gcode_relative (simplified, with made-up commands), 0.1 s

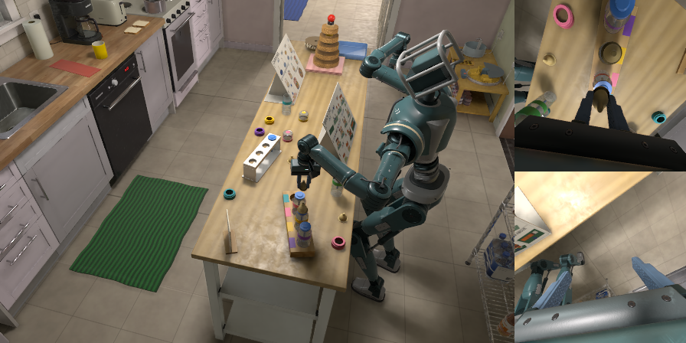R 304 -485 253, 0 0 -100, 0 -100 0, 110. L 311 493 205, 1 0 -100, 82 57 0, 25. Base. Camera -170 1525 1297, 42 -61 -67, -83 -56 0

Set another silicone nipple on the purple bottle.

T2 G91 G1 X-12.7 Y19.6 Z0.9 A-0.1 B-0.1 C-0.8 S23.3
